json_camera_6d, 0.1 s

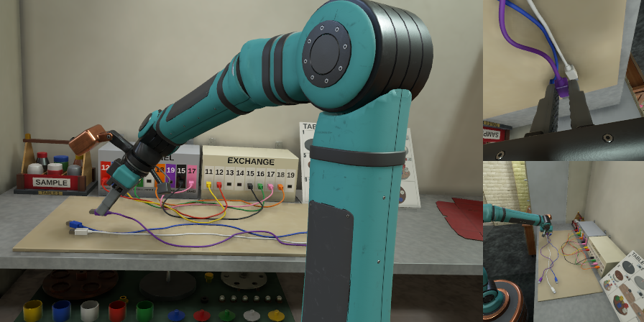R -317 108 947, -63 76 16, -3 18 -98, 14. Camera 381, 6 -98 -19
{"arm": {"position": [-0.317, 0.108, 0.947], "rotation": [0.778, 0.622, 0.089, -0.032, 0.181, -0.983], "gripper": 0.014}}

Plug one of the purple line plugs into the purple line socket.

{"arm": {"position": [-0.299, 0.090, 0.990], "rotation": [0.757, 0.650, -0.074, -0.239, 0.170, -0.956], "gripper": 0.000}}
